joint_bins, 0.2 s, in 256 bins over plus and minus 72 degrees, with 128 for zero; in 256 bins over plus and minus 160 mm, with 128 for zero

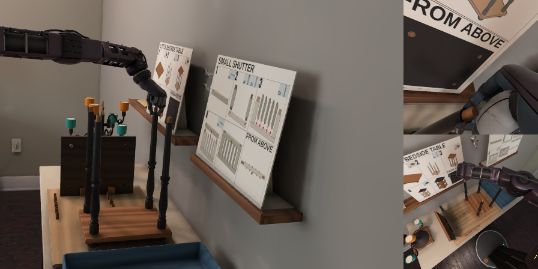R joints 89 -10 -104 29 63 -76 84, 675 2 414, 0 -1 -100, 78 -63 1, 7, tips 11 24 104, 13 50 105, 6 38 52, -9 36 47, -18 35 43. Torso joints 902. Base. Camera 271 -1474 707, 36 91 -23, 93 -35 9

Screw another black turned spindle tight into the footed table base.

128 128 128 128 128 128 128 0 126 122 130 127 133 130 128 128 128 128 128 128 128 128 128 128 128 128 128
